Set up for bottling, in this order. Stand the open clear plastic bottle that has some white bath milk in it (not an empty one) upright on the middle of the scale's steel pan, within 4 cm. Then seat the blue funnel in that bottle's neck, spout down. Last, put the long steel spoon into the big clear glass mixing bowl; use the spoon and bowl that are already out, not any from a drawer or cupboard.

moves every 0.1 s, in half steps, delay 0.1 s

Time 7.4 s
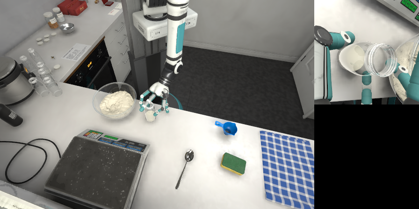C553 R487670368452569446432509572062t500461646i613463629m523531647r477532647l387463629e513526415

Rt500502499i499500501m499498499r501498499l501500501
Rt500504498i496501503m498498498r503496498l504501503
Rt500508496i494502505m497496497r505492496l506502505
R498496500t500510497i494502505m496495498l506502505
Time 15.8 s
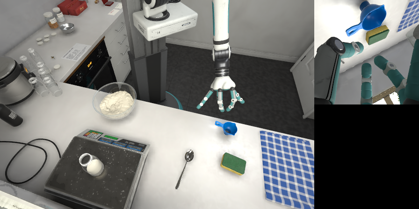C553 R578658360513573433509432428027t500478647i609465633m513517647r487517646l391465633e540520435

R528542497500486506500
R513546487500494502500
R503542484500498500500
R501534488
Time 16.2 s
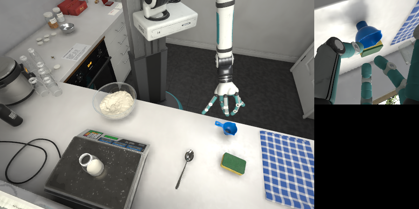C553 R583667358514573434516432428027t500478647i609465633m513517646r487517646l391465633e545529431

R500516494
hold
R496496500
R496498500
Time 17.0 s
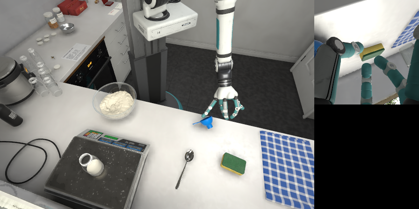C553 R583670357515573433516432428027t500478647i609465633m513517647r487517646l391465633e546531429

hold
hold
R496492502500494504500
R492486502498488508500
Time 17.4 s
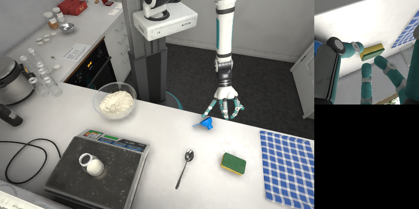C553 R583669357515573434518432429027t500478647i609465633m513517647r487517646l391465633e546530429

R490484500498484510500
R488488503501482512500
R484488503499472518500
R480486503497462522500
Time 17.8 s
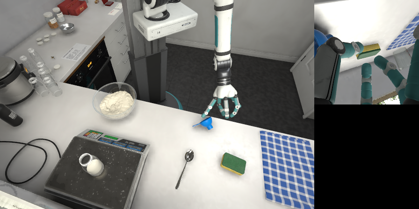C553 R581667357517574435535434434027t500478647i609465633m513517647r487517646l391465633e543527430

R478488503497456526500
R476490505497454528500
R478488503495452528500
R478488505493452528500
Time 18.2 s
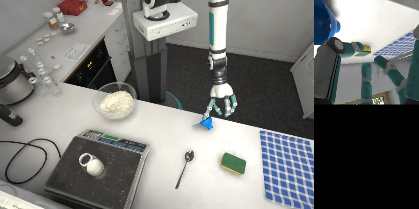C553 R577665358523577440568443453027t500478647i609465633m513517647r487517646l391465633e537524429

R478488503493452528500
R476492505493452528500
R478492503493452526500
R478492503493452524500
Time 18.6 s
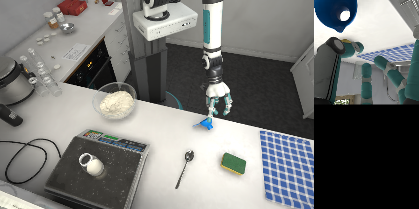C553 R573663359528579445589458485027t500478647i609465633m513517647r487517646l391465633e533521428

R478492503491452524500
R476494505491450524500
R478494505491450524500
R478494503491452524500
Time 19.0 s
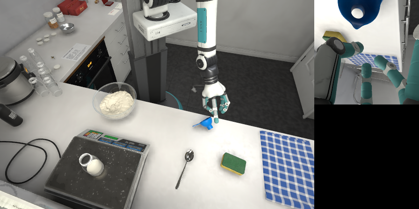C553 R569662359532581451595476522027t500478647i609465633m513517647r487517646l391465633e528519428

R478494503489452525500
R478496503489450523500
R478498505489450523500
R478498505489450523500
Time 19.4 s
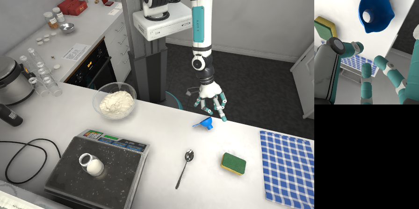C553 R565662360535583457583495556027t500478647i609465633m513517647r487517646l391465633e524518427

R478498505489450521500
R478498503489450521500
R478500503489450521500
R478500505487448519500
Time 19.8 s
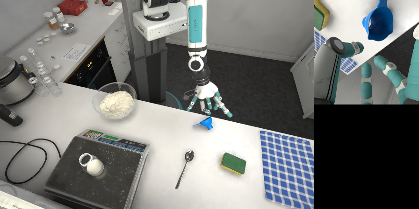C553 R561662361536585463556512582027t500478647i609465633m513517647r487517646l391465633e520517426

R480502505487448519500
R478502505487450519500
R478502505487450519500
R480504505487448517500
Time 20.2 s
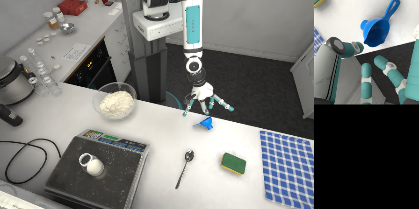C553 R557663362538587468518526595027t500478647i609465633m513517647r487517646l391465633e517517425

R480506503487448517500
R482510501487450515500
R486510499487452515500
R490510494489458513500
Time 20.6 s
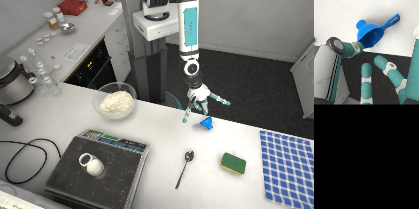C553 R553665362538589474479536591027t500478647i609465633m513517647r487517646l391465633e515518423

R502516490494474508500
R509522486498490502500
R510514490
R504504498500500500500
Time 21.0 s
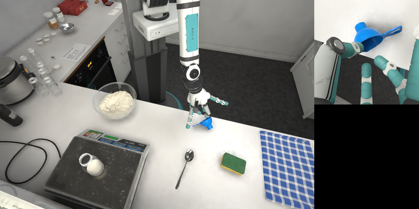C553 R555669359538589476467537587027t500478647i609465633m513517647r487517646l391465633e516522419

hold
hold
R504508492
R511520481
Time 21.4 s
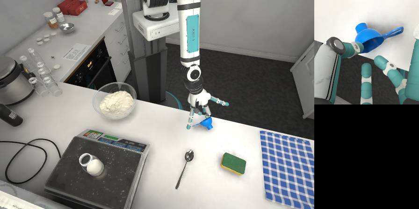C553 R555669358538589476467537587027t500478647i609465633m513517647r487517646l391465633e517523419

R513526479
R513524481
R513522483
R513520485
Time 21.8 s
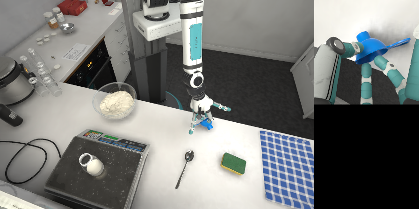C553 R559675354538589477467537587027t500478647i609465633m513517647r487517646l391465633e519529415

R513518485
R511516487
R506510492
R500502498
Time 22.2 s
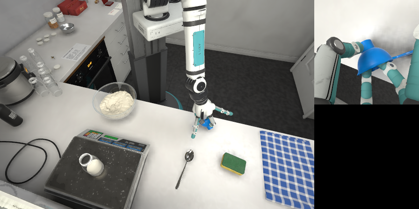C553 R561679351538589477467537587027t500478647i609465633m513517647r487517646l391465633e521533413

hold
Rt500502500m499499500r501499500
Rt500505500m497496500r503496500
Rt500505500
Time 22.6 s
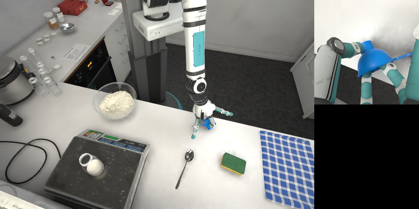C553 R561679351538589476467537587024t500480647i609465633m512516647r488516647l391465633e521533413

Rt500505500m497496500r503496500
Rt500505500m497496500r503496500
Rt500505500m497496500r503496500
Rt500506500m497496500r503496500
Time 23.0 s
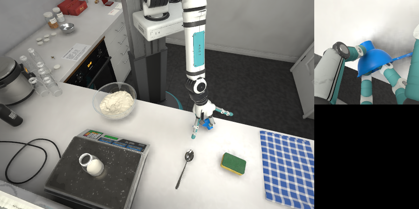C553 R561679351538589476467537587012t500487647i609465633m508511647r491512647l391465633e521533413

Rt500506500m497495500r503496500
Rt500506500m496495500r503496500
Rt500503499m495494501r504495500
R498496502t500500499m495494501r505494501
